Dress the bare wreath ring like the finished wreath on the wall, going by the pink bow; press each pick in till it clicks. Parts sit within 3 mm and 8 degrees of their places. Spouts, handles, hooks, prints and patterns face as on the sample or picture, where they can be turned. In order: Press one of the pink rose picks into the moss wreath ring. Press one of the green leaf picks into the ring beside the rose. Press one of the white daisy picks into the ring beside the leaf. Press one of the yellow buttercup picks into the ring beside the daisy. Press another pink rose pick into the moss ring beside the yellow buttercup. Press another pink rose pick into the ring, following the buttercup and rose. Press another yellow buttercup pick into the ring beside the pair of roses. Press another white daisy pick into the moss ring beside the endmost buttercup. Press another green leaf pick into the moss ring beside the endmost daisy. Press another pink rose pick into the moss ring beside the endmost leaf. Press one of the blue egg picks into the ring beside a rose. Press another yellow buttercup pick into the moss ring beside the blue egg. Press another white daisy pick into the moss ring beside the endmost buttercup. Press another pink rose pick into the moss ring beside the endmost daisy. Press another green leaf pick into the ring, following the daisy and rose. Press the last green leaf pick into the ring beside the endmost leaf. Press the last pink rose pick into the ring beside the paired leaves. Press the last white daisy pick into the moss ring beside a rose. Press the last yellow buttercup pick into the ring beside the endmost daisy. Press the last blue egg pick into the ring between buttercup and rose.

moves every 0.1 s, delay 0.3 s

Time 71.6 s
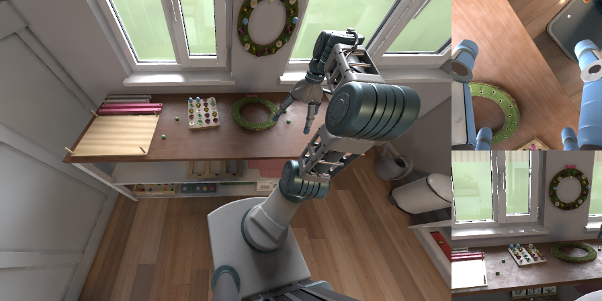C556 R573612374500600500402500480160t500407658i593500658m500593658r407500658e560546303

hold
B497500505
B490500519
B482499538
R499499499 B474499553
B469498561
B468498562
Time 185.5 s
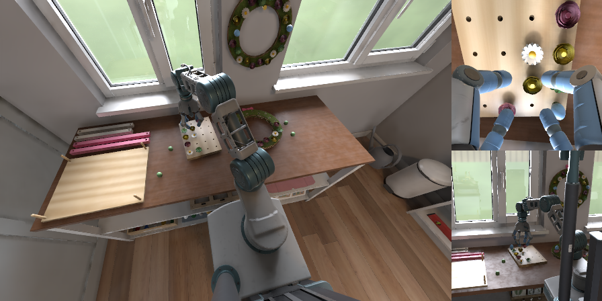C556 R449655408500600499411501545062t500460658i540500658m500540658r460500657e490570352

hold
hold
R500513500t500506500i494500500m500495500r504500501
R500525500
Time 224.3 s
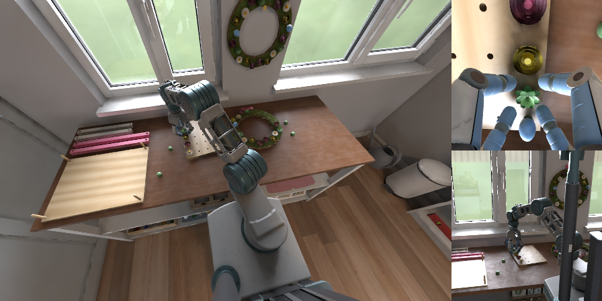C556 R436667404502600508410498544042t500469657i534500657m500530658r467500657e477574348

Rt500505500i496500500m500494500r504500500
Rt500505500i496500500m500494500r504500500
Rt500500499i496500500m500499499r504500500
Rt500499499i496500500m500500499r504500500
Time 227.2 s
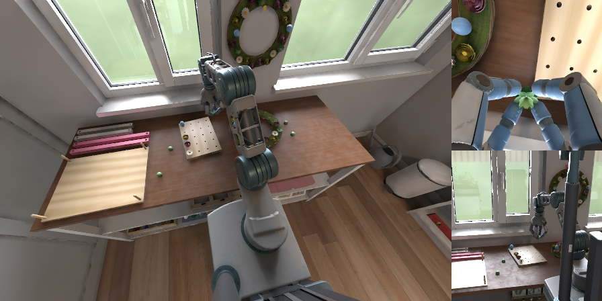C556 R484647425501600508406498535026t500477656i523500656m500522657r477500656e509565355

R548500522
R549500522500498500500
R548500522501497500500
R548500521501497500500
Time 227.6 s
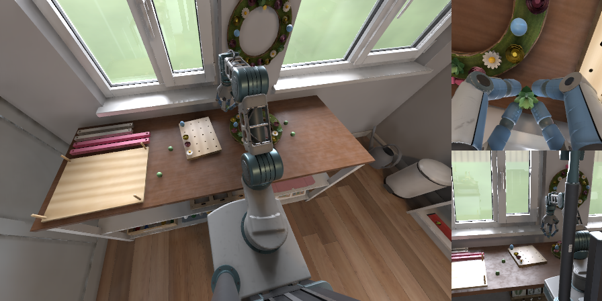C556 R503647433500600508405498531026t500477656i523500656m500522657r477500656e517567359

R548501521500497500500
R548504522500497500500
R545508521
R534511515501498500500
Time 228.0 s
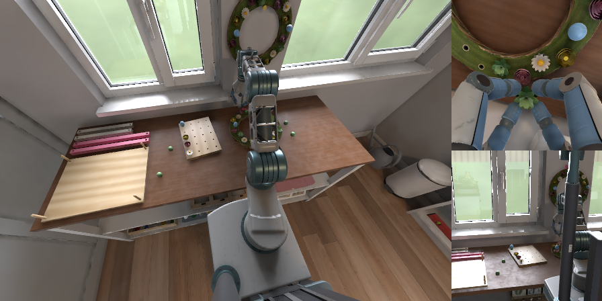C556 R526647443500600508404498527026t500477656i523500656m500522657r477500656e531576367

R520512509
R508507504
hold
hold
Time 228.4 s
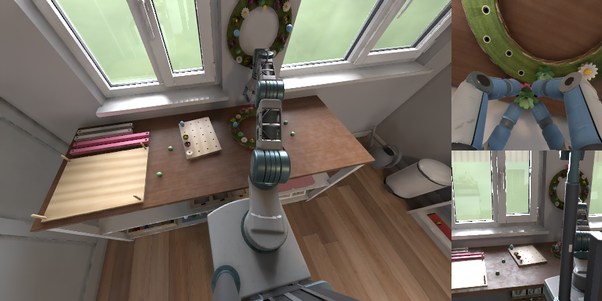C556 R542650449499600508403498524026t500477656i523500656m500522657r477500656e538586372

R499500500i469500481m501466478
R499502500
R499511500
R499521501
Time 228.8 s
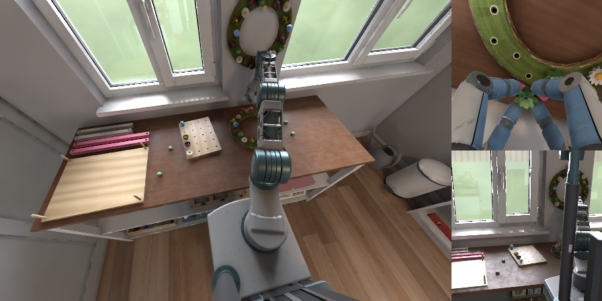C556 R544652451499600508403497523026t500477656i523500656m500522657r477500656e539588373

R500523501
R500519500
R500515500
R500514500
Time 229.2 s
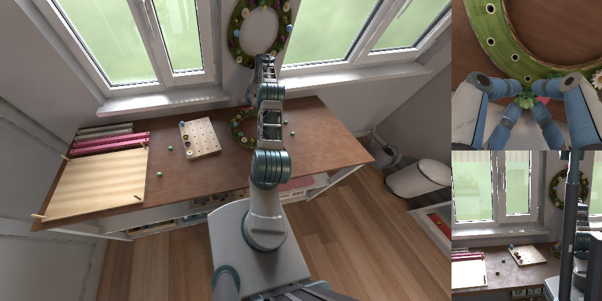C556 R544658451499600508403497523026t500477656i523500656m500522657r477500656e539589373

R500514500
R500514500
R500513500
R500513500
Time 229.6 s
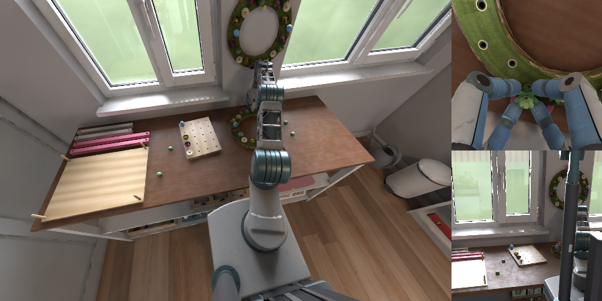C556 R544665451499600508403497523026t500477656i523500656m500522657r477500656e539591374

R500514500499500500500
hold
hold
R501504501
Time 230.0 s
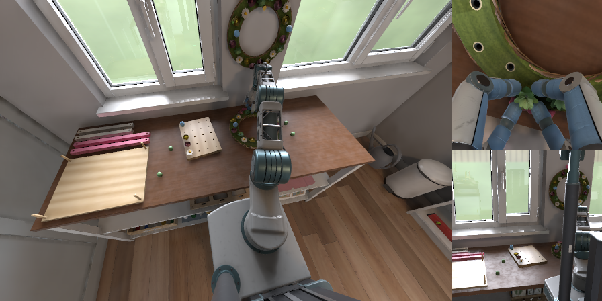C556 R544667452500600509403497523026t500477656i522500656m500522657r477500656e539591375

R501495501
R501494501
hold
hold
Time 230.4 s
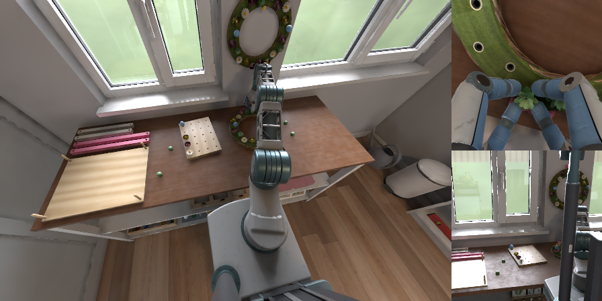C556 R544666451499600508403498523026t500477656i523500656m500522657r477500656e539591374

hold
R500499500t500516492i475500486m500474485r525500486
R500501500t500506498i491500496m500491496r509500496
R500495500t500499500i501500500m500501500r499500500
